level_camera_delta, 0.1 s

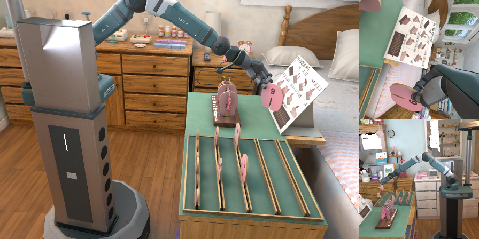R 354 427 1064, 49 62 -62, 80 -3 60, 1, tips 16 38 124, 21 54 125, 4 54 125. Base. Camera 706, 2 49 87, 100 -3 0

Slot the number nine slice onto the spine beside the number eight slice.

R500500500500500500499t502515495i499490496m501496497 B447497573
